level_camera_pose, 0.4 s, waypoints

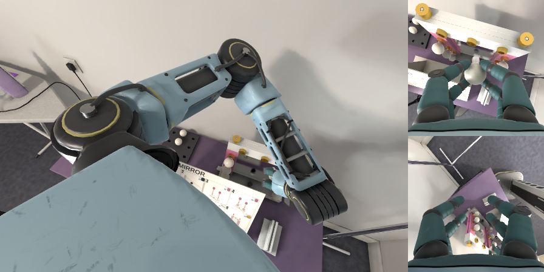R 483 421 -25, 0 100 0, -84 0 -54, 39, tips 18 -27 131, 19 28 131, -19 27 131, -19 -27 131. L 224 524 201, 6 84 54, 99 0 -11, 13, tips 19 13 130, 19 -16 130, -19 -16 131, -19 14 130. Base. Head 52 56. Camera 1604, 0 83 56, 100 0 0
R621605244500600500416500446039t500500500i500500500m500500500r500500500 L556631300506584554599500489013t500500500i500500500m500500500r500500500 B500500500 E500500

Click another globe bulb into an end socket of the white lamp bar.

R621605244500600499416499446039 L569640299530556577593499464000t500491497i500514495m500515494r500486494 E499500
